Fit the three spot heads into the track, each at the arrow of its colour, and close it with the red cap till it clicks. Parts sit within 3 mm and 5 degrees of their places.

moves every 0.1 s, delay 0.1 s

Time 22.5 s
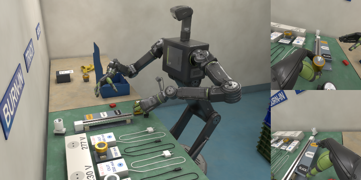C524 R457645565530564429408500461096t515488623i521606624m504606625r487607622l472604602e494647673 L505656537453568557577500563037t515481624i524429625m506428625r490457556l478459551e616612496

hold
R501499502
hold
hold
R500498501
R500497501 L501499501
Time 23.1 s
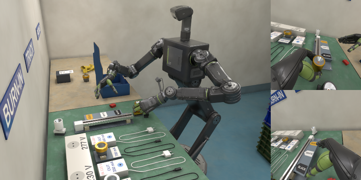C524 R457647565530564429408500462096t515488623i521606624m504606625r487607622l472604602e495648674 L504656537453568557577500563037t515481624i524429625m506428625r490457556l478459551e616613496

hold
R501497502
hold
hold
hold
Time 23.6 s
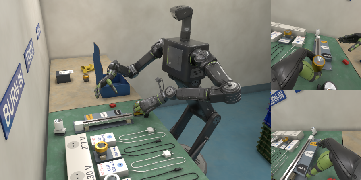C524 R457646565530564429408500462096t515488623i521606624m504606625r487607622l472604602e495648674 L505657537453568557577500563037t515481624i524429625m506428625r490457556l478459551e616613496

L501499502
L500500504499500499500
L499501506498501499500
L498501507498501499500
L498501506498501499500
L499501506
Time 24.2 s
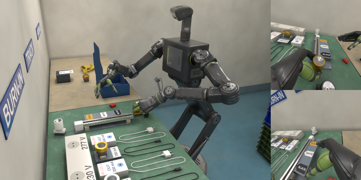C524 R457646565530564429408500462096t515488623i521606624m504606625r487607622l472604602e495648674 L504658539455570555578501562037t515481624i524429625m506428625r490457556l478459551e614614496

L499500505499500499500
L498499503
L496499501
L496499499
L496499499
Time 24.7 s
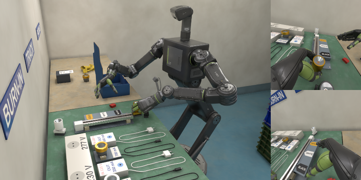C524 R457646565530564429408500462096t515488623i521606624m504606625r487607622l472604602e495648674 L502658540456571555578500562037t515481624i524429625m506428625r490457556l478459551e611615496

L496498500
L496498500
L496498499
L497499500
hold
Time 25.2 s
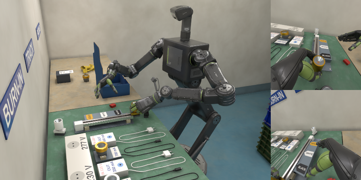C524 R457646565530564429408500462096t515488623i521606624m504606625r487607622l472604602e495648674 L500658539456571555578500562037t515481624i524429625m506428625r490457556l478459551e609615496

L500498501
hold
hold
L490499497e489498499
L478499493
L470499491
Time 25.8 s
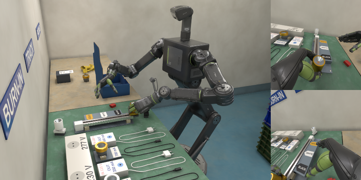C524 R457646565530564429408500462096t515488623i521606624m504606625r487607622l472604602e495648674 L495658537456571555578501562037t515481624i524429625m506428625r490457556l478459551e605615496

L468499490499500500500
L467498490
R501499501 L468498490
L468498490
L468498489500500501500
